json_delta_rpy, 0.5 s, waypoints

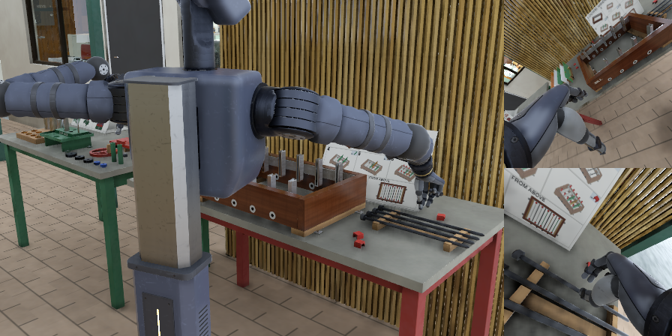R 697 -447 77, 0 1 -100, 95 -32 0, 18, tips 15 30 124, 24 63 125, 6 63 125, -10 40 66, -21 39 59. L 341 419 333, 0 0 -100, -95 30 0, 96, tips 15 12 123, 21 -106 124, 4 -106 125, -13 -107 122, -28 -104 102. Base. Camera -1010 -614 683, 87 40 -28, 41 -91 -1

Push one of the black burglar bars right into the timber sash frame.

{"right": {"position": {"x": -2.5, "y": 0.8, "z": -44.8}, "rotation": {"roll": -0.7, "pitch": 0.0, "yaw": -0.5}, "grip": 0.19, "thumb": {"thumb_x": -0.1, "thumb_y": -0.2, "thumb_z": 0.0}, "index": {"index_x": 0.5, "index_y": -0.1, "index_z": 0.7}, "middle": {"middle_x": 0.0, "middle_y": 0.1, "middle_z": 0.1}, "ring": {"ring_x": -0.2, "ring_y": -0.3, "ring_z": -0.5}, "little": {"little_x": 0.2, "little_y": 0.0, "little_z": 0.1}}, "left": {"position": {"x": -0.2, "y": -0.1, "z": 0.1}}}
